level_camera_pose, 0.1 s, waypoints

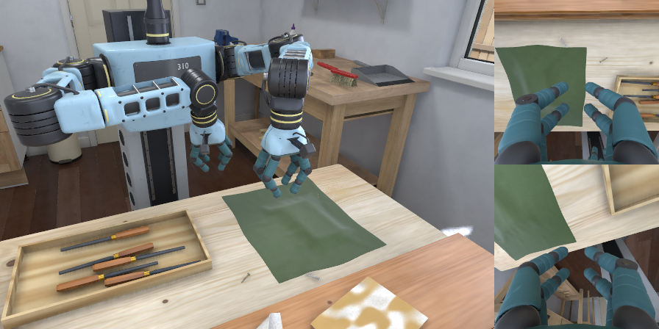R -83 408 788, 9 96 28, -100 10 -2, 22, tips 19 -19 131, 19 19 131, -19 19 131, -19 -19 131. L 75 364 602, 0 100 0, -92 0 -40, 22, tips 19 19 131, 19 -19 131, -19 -19 131, -19 19 131. Base. Camera 561, 1 47 88, 100 -1 0
R479602447509596528400510498022t500500500i500500500m500500500r500500500 L519591401500600500408500460022t500500500i500500500m500500500r500500500 B500500500

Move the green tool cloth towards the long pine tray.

R479607447501600504407503464022t500501500i500501501m500501501r500499501 L518591401500600500409500458023 B501500500
